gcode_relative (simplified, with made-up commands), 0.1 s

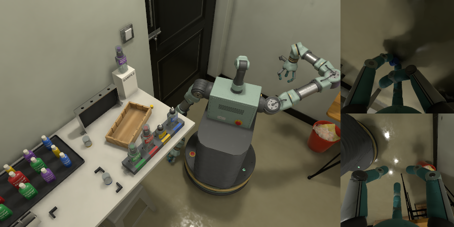R 430 -296 752, -1 -1 -100, 37 -93 0, 46, tips 0 -31 146, 27 16 146, -27 16 147. L -68 387 19, -34 22 -91, 77 -50 -41, 25, tips 0 -28 102, 18 -9 150, -12 -5 148. Base. Camera -1084 -22 1958, 60 24 -77, 35 -94 -2

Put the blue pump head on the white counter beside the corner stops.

T1 G91 G1 X0.0 Y0.0 Z0.0 A0.0 B0.0 C0.0 S46.9
T2 G91 G1 X-0.2 Y0.3 Z4.8 A0.0 B0.0 C0.0 S10.1
